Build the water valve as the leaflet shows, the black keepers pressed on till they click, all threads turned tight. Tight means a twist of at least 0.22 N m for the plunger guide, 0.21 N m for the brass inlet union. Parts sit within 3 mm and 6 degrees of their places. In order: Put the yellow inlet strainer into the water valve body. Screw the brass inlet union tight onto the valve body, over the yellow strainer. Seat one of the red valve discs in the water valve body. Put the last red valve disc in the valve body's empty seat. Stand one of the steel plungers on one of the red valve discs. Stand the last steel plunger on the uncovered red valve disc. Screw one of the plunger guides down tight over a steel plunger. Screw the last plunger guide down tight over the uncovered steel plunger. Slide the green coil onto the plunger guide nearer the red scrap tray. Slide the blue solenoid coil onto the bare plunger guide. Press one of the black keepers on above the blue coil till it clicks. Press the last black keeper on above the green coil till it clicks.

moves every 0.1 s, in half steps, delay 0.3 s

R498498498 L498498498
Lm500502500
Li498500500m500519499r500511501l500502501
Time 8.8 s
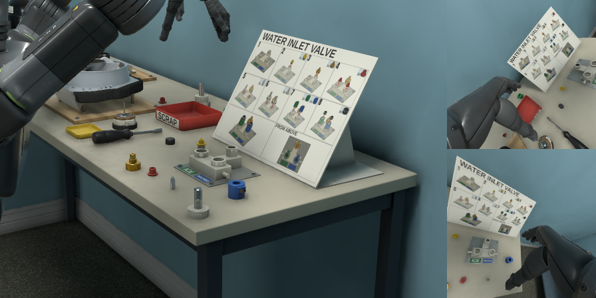C518 R487557624500600500599500515096t515488623i521606624m504606625r487607622l472604602e464528542 L461559705500600500401500484096t515512623i521394624m504394625r487393622l472396602e388560737

Li496500500m500544485r500542494l502524507
Li495500500m502556462r502564467l506554496
Lm502543456r503553448l507562468
Li498500500m502519467r502525453l504539454
Ll501512464
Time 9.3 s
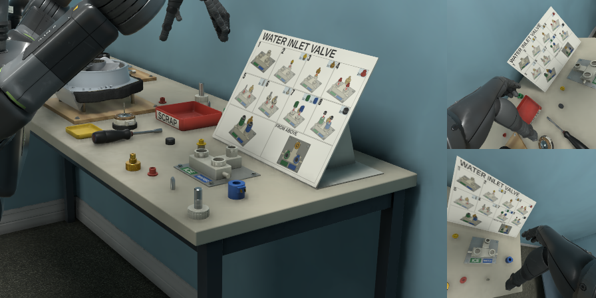C518 R487557624500600500599500515096t515488623i521606624m504606625r487607622l472604602e464528543 L461559705500600499401500484092t515512623i519394624m504414623r487408622l472401605e388560737

Lm500501493r500500492l501500485
Li499501500m500500496r500500497l501500494
R502502490 L502502494t500494501i499506501
R508506482500498500500 L506512490t500489501i500511501
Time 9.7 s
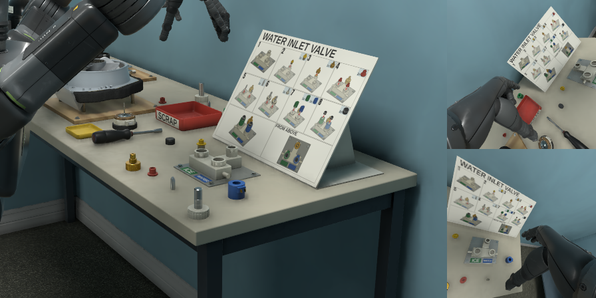C518 R487557624500600500599500515096t515488623i521606624m504606625r487607622l472604602e464528543 L461559705500600499401500484072t515512623i516395624m506456578r490460569l478461564e388560737

R519516466500496500500 L516534482t500488501i500514501
R531524447500492500500 L527556471t500487500i500513500
R542534427500488500500 L539576463t500487500i500513500
R552540415502482500500 L545588457t500487500i500513500
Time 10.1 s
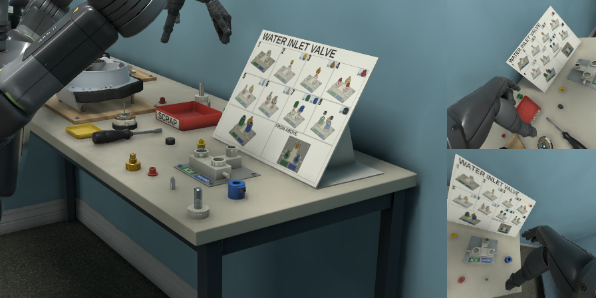C518 R488558622500600500599500516096t515488623i521606624m504606625r487607622l472604602e465529541 L462561704500600499401500484059t515504624i515404625m506456575r490460566l479461560e388560737

R556546405500480500500 L549598451t500486500i500513500
R556544405500480500500 L551596449t500488500i500512500e528500497
R558542403500480500500 L553596449t500490500i500510500
R556540405500480500500 L553592451t500492500i500505500
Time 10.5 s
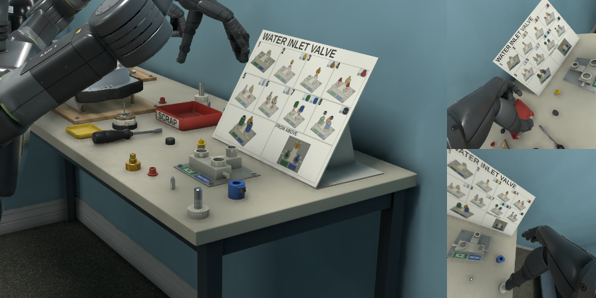C518 R498566606500600500596500526096t515488623i521606624m504606625r487607622l472604602e468537526 L471578697500600500401500484036t515489624i515420625m506456575r490460566l479461560e391563737

R556540407500480500500e476554423 L551594451t500502500i500501500
R554540411500480500500 L547592455t500497499i500506499m500500499r500500499l500500499
R544536423500484500500 L537582463t500499500i500502500
R531530445500488498500 L523564475i500502500e536506491
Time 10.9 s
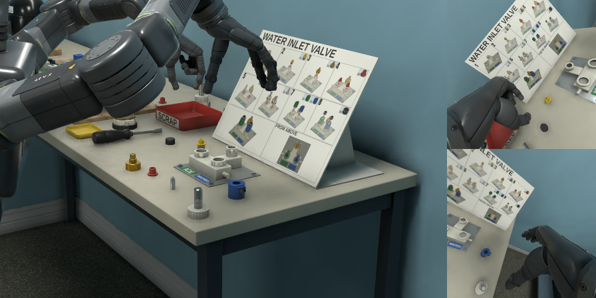C518 R510575586500600500591500540096t515488623i521606624m504606625r487607622l472604602e466551506 L482599686499600500401499484019t515477624i515430625m506456575r490460566l479461560e399563736

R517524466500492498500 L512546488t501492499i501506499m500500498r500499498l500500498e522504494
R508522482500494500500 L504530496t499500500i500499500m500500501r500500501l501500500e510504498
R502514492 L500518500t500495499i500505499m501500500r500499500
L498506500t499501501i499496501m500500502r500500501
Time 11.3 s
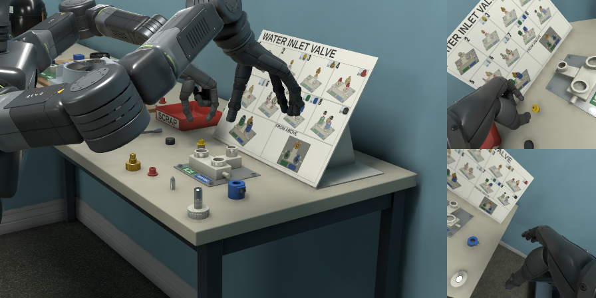C518 R519583572500600500586500550096t515488623i521606624m504606625r487607622l472604602e462560495 L490616679499600500401499484017t515476624i515433625m506456574r490460565l478461559e410564734

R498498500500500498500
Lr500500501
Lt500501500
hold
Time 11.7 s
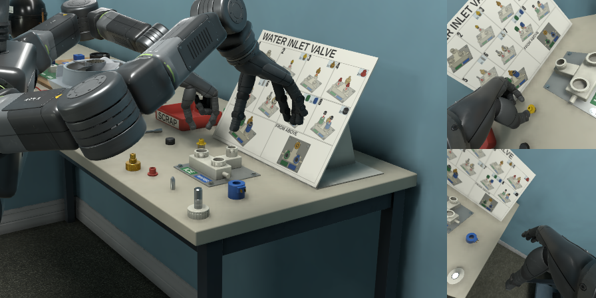C518 R520586570499600500585500552096t515488623i521606624m504606625r487607622l472604602e461562493 L490619679500600500401500484012t515473624i515434625m507456574r490460565l479461559e411565733

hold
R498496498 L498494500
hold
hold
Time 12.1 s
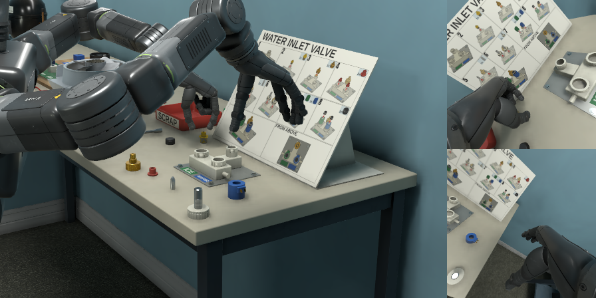C518 R520586570500600500585500552096t515488623i521606624m504606625r487607622l472604602e461562493 L490619679500600500401500484015t515474624i515432626m506456575r490460566l479461559e411565733

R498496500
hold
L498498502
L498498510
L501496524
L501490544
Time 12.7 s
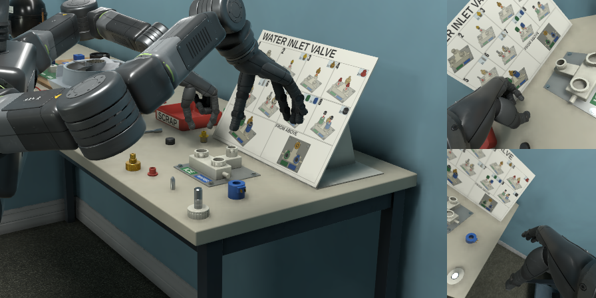C518 R520585570500600500585500552096t515488623i521606624m504606625r487607622l472604602e461562493 L490619679500600500401500484015t515474624i515432626m506456575r490460566l479461559e411565733

L501486558
L501490558502502500500
L499498548
L499506532
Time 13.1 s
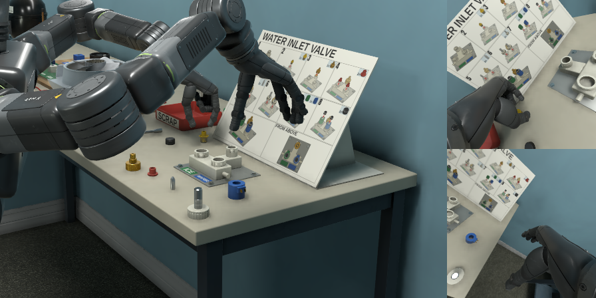C518 R520585570500600500585500552096t515488623i521606624m504606625r487607622l472604602e461562493 L490618684500600500401500484015t515474624i515432626m506456575r490460566l479461559e408567735

L500510518
hold
hold
hold
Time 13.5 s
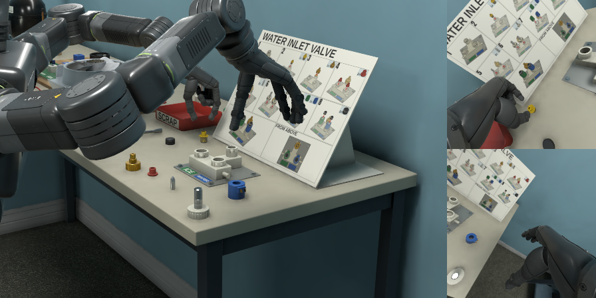C518 R520585570500600500585500552096t515488623i521606624m504606625r487607622l472604602e461562493 L491618694500600500401500485015t515474624i515432626m506456575r490460566l479461559e402569737

hold
L498500500
L498508500
L498520502498498500500
L498530500
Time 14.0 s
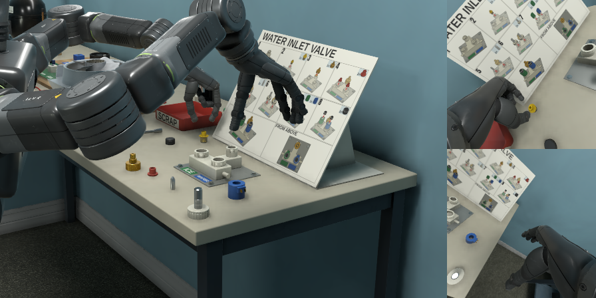C518 R520585570500600500585500552096t515488623i521606624m504606625r487607622l472604602e461562493 L491619695500600500401500485015t515474624i515432626m506456575r490460566l479461559e401570737

L498534500e502502502
L498528498
L500518498
L498510498
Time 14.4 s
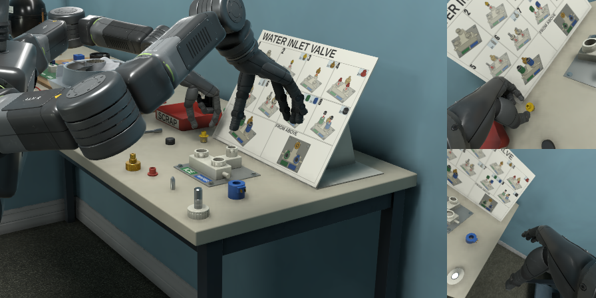C518 R520585570500600500585500552096t515488623i521606624m504606625r487607622l472604602e461562493 L491624696499600500401499484015t515474624i515432626m506456575r490460566l479461559e401571737

hold
hold
hold
Lt500495500i500506500
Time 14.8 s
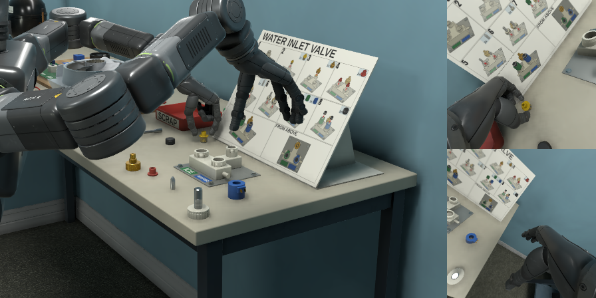C518 R520585570500600500585500552096t515488623i521606624m504606625r487607622l472604602e461562493 L491628696500600500401500484015t515474624i515432626m506456575r490460566l479461559e402571737

hold
Lt500495500i500506500
Lt500496500i501506500
Lt500496500i501506500
Lt500496500i501506500
Lt500495500i500507500
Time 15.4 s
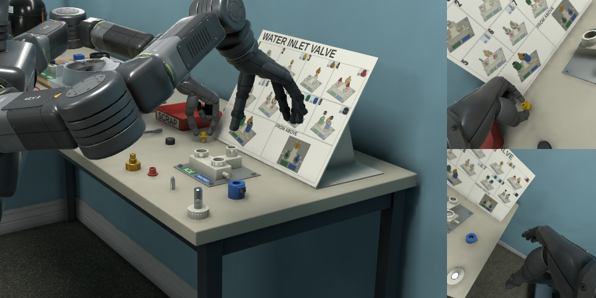C518 R520585570500600500585500552096t515488623i521606624m504606625r487607622l472604602e461562493 L491628696500600500401500484008t515470624i515438626m506456575r490460566l479461559e402572737

Lt500499500i501507500
Lt501496499i501506498m500500499r500500499
Lt501491497i502509496m500500497r500500497l500500498
Lt501485495i501510495
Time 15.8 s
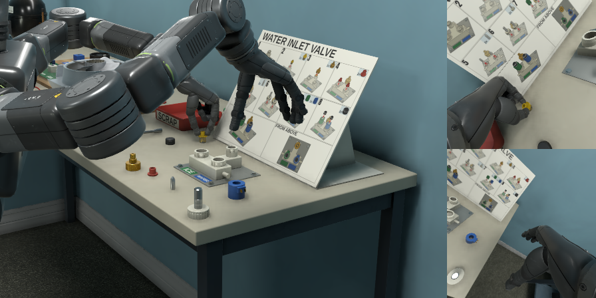C518 R520585570500600500585500552096t515488623i521606624m504606625r487607622l472604602e461562493 L491628696500600500401500484002t515467625i516443627m506456575r490460566l479461559e402572737

Lm500500497r500500497l501500497
L500492498i502512496m500500497r500500497
L500482494m500500497l501500497
L506470480m500500497r500500497
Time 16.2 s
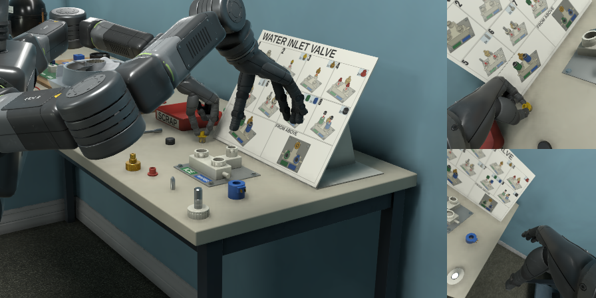C518 R520585570500600500585500552096t515488623i521606624m504606625r487607622l472604602e461562493 L491628696500600500401500484001t515466625i516445626m506456572r490460564l479461558e402572737

L515460456
L524454427502500498500i502513495m500500497r500499497l500500498
L532454405e581454464
L538458393
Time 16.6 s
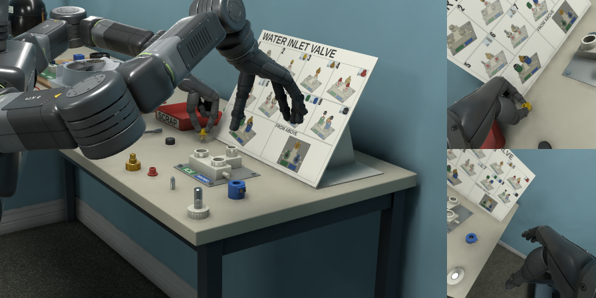C518 R520585570500600500585500552096t515488623i521606624m504606625r487607622l472604602e461562493 L491625694500600499401499484000t515465624i516444626m506456569r490460561l479461555e403570737

L538462391m500500497r500499498l500499498
L538468389
L536474393e586466430
L530484409m500499498r499499499l500499499e571472434
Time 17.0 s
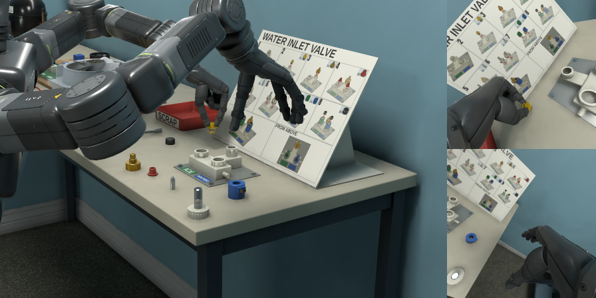C518 R520585570500600500585500552096t515488623i521606624m504606625r487607622l472604602e461562493 L498616676500600500401500484000t515465624i517444626m506456566r490459558l479461553e418562730

L522496429e553482447
L515506454
L507514476
L502510490
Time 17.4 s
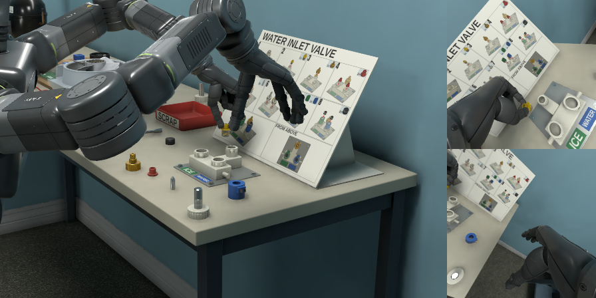C518 R520585570500600500585500552096t515488623i521606624m504606625r487607622l472604602e461562493 L505611656500600501401500484000t515465624i517444626m506456564r490459557l479460551e436555716

hold
L498500500
hold
L498498502
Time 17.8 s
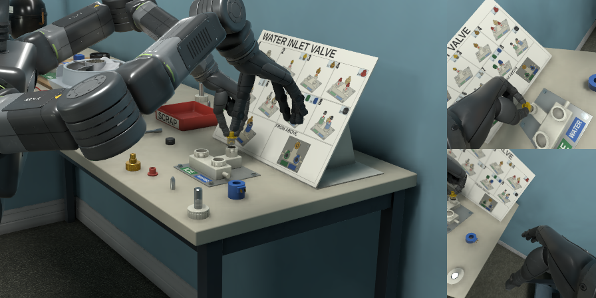C518 R520585570500600500585500552096t515488623i521606624m504606625r487607622l472604602e461562493 L508613647500600500401500484001t515465624i517444626m506455563r490458556l478459551e442555710

Lt502488497r500499499l500499500
hold
L496498502
L496498504
hold
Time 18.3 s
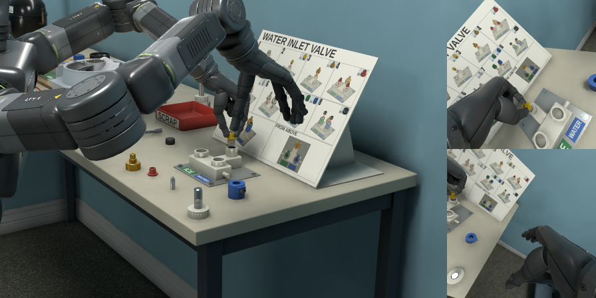C518 R520585570500600500585500552096t515488623i521606624m504606625r487607622l472604602e461562493 L508614647500600500401500484001t515466624i517445626m506455563r490457556l478458551e442555710

hold
hold
L502500500
L502504500
L502506502
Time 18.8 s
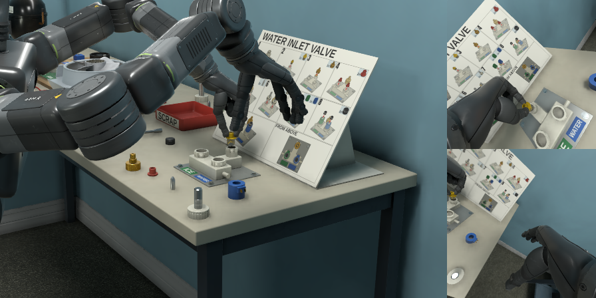C518 R520585570500600500585500552096t515488623i521606624m504606625r487607622l472604602e461562493 L508614647500600500401500484001t515466625i517445626m506455563r490457556l478458551e441555711

L498506502
L498508502
L498510500
L498512500
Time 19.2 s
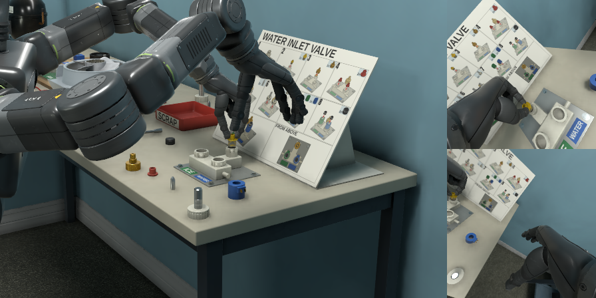C518 R520585570500600500585500552096t515488623i521606624m504606625r487607622l472604602e461562493 L509615648500600500401500484001t515466625i517445626m506455563r490457556l478458551e442556711

L498512500
L498512500
L498510500
L498506500
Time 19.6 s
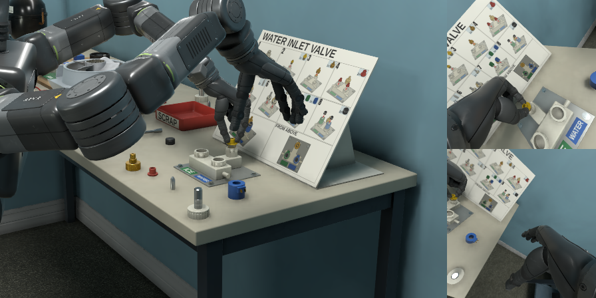C518 R520585570500600500585500552096t515488623i521606624m504606625r487607622l472604602e461562493 L509617648500600500401500484001t515466625i517445626m506455563r490457556l478458551e442557711

hold
hold
Lt501493498i501506498
Lt501500500i500501500
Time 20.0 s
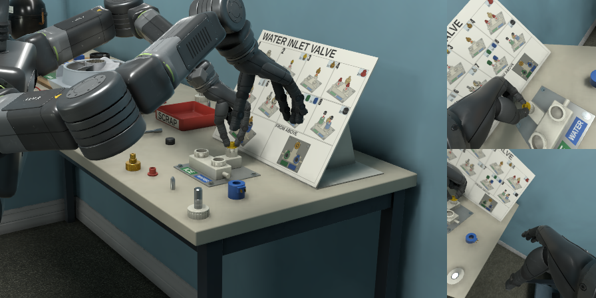C518 R520585570500600500585500552096t515488623i521606624m504606625r487607622l472604602e461562493 L509619648500600500401501484001t515466625i517445626m506455563r490457556l478458551e443558711

Lt500501500i500499500
Lt500502500i500498500
Lt500502500i500497500
Lt500503500i500497500
Lt500506500i499491500m500501504r500501504l501502502
Li498490499l500501503
Lt500505499i498490499m500501508r500502507l501502506
Lt500500499i499498500m500500505l500501504
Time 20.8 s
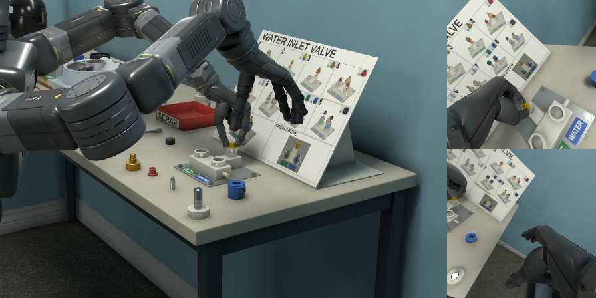C518 R520585570500600500585500552096t515488623i521606624m504606625r487607622l472604602e461562493 L509619648500600500401500484005t515469625i517443626m506455563r490457556l478458551e443558711

Lt500497500i500502501m500500503r500500504
Lm500500502r500500502l500500502
L498488500m500500502r500500502
L498476500m500500502
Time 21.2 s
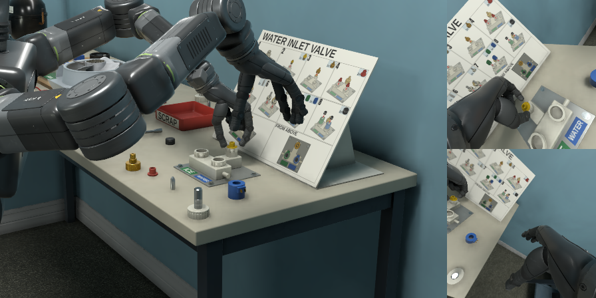C518 R520585570500600500585500552096t515488623i521606624m504606625r487607622l472604602e461562493 L509620647500600500401500484015t515474624i515432625m506456570r490459562l478460556e443558711

L498466502m500500502r500500502l501500501
L498466502m500500502r500501501l501500501
L498474502m500500502
Ll500501501
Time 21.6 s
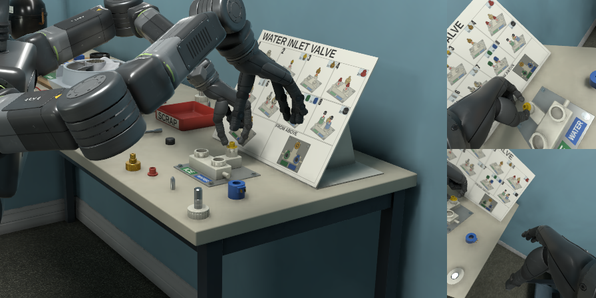C518 R520585570500600500585500552096t515488623i521606624m504606625r487607622l472604602e461562493 L509617647500600500401501484010t515471625i515435626m506456572r490459565l478460558e442557711

L498496500
hold
hold
hold
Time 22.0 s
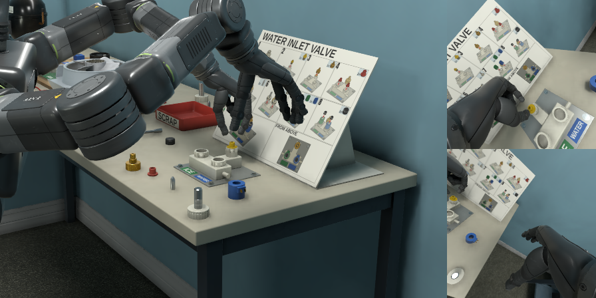C518 R520585570500600500585500552096t515488623i521606624m504606625r487607622l472604602e461562493 L509613648500600500401500484010t515471625i515436626m507457574r490460566l479461559e441556711

hold
L498500498
Le502496496
hold
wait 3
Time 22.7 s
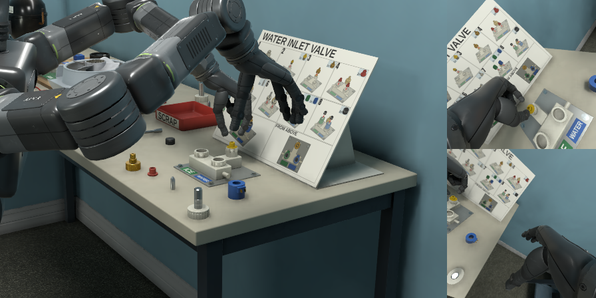C518 R520585570500600500585500552096t515488623i521606624m504606625r487607622l472604602e461562493 L509613647500600500401500484010t515471625i515436626m507457574r490460566l478461560e442555710

Lt500504501i500494501m499500505
Lt500516502i501481502m499496522
Lt500531501i504469501m498473544
Lt500536498i506467498m499449545
Lt500527496i506476496m499443528
Li505488497m502463508
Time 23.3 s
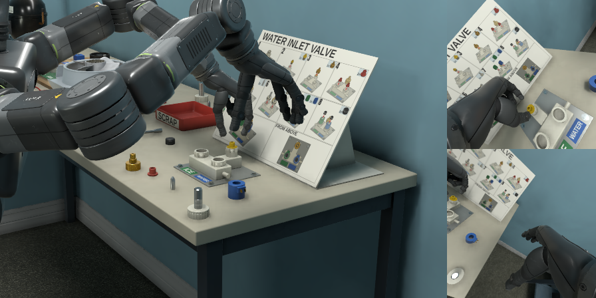C518 R520585570500600500585500552096t515488623i521606624m504606625r487607622l472604602e461562493 L509613647500600500401500484017t515475626i515429627m506457581r490460566l478461560e442555710

Lm502481500
hold
hold
L486494500500496500500t500493501i500503501m500504500
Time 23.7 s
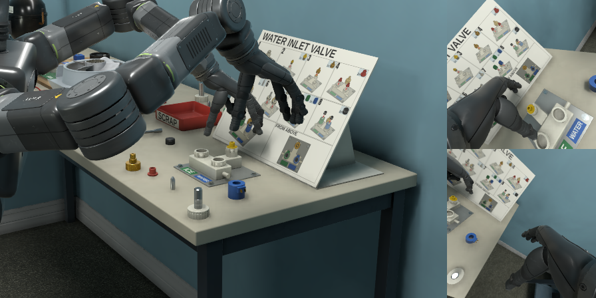C518 R520585570500600500585500552096t515488623i521606624m504606625r487607622l472604602e461562493 L509613647500600500401500484096t515511623i523395624m505399625r490460566l478461560e442555710

L470490501500488500500t500487501i500508501m500510500
L444484497500474500500t500484501i500511501m500512500
L422482496500458500500t500487500i500512500m500512500e496466486
L398482494500436500500t500487500i500511500m500512500e503456470
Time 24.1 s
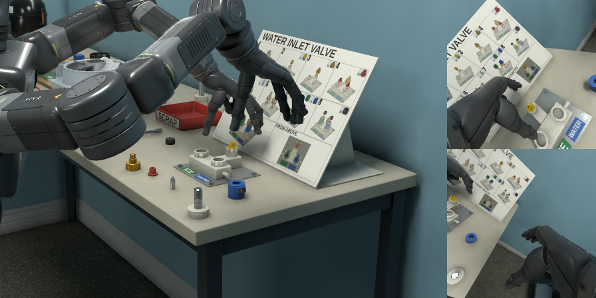C518 R520585570500600500585500552096t515488623i521606624m504606625r487607622l472604602e461562493 L507612647500600500402500482096t515509624i523396625m506396625r490460566l478461560e441555711

L382486495500420500500t500486500i500511500m500512500e513456456
L374494493500412502500t500492500i500512500m500512500e519452442
L376498493500414502500t500494500i500511500m500511500e506428428
L378510495502418502500t500497500i500505500m500505500e492410416
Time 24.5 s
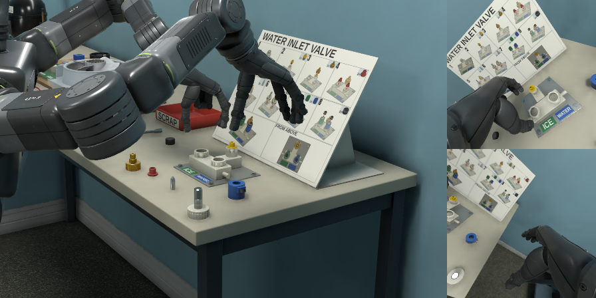C518 R520585570500600500585500552096t515488623i521606624m504606625r487607622l472604602e461562493 L489609646501600500415500448065t515491624i523411625m506412625r490460566l478461560e440548708

L384520497502424502500t500502500m500501500e482410412
L412528498500440502500t500495499i500502499m500502499e488442426
L442534499500456502500t500499500i500502500m500502500e503474448
L466534499500472504500t500494500i500503500m500503500e499476450
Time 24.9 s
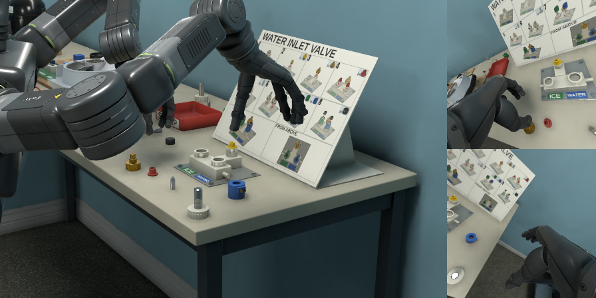C518 R520585570500600500585500552096t515488623i521606624m504606625r487607622l472604602e461562493 L464611645501600500460500409046t515483624i523422626m506423625r490460566l478461560e441534694

L486526500500484504500t501488499i500507500m500507499r500499498l501499498e487466448
L494512502t500501500i500501500m500499500r500499500l501500500e485474466
L496502502500498500500m500498500r500500501
Ll500500501
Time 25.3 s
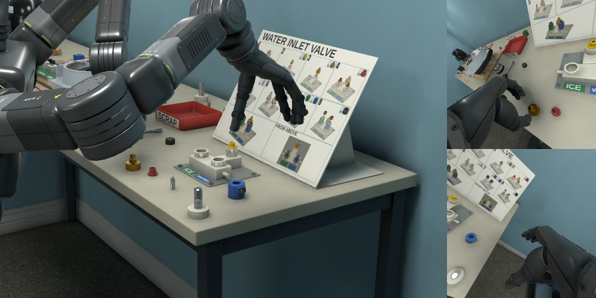C518 R520586570500600500585500552096t515488623i521606624m504606625r487607622l472604602e461562493 L453618645500600500487500401040t515480624i523424625m506425625r490460566l478461559e440525681

hold
hold
hold
L498514500498500500500e498492482
